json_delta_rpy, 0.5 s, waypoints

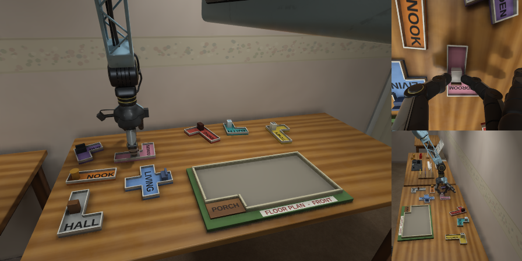R 737 315 48, 5 0 -100, 100 -4 5, 20, tips 0 -24 175, 30 124 158, 0 19 177, -30 124 158. Camera -4 286 491, 85 -24 -47, -27 -96 1

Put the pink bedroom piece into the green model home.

{"arm": {"position": {"x": -0.2, "y": 0.3, "z": -7.7}, "rotation": {"roll": 0.1, "pitch": -0.2, "yaw": 0.0}, "grip": 0.04, "thumb": {"thumb_x": 0.0, "thumb_y": 6.2, "thumb_z": -1.2}, "index": {"index_x": 0.0, "index_y": -2.8, "index_z": 2.4}, "middle": {"middle_x": 0.0, "middle_y": -10.0, "middle_z": -2.6}, "ring": {"ring_x": 0.0, "ring_y": -2.2, "ring_z": 1.9}}}
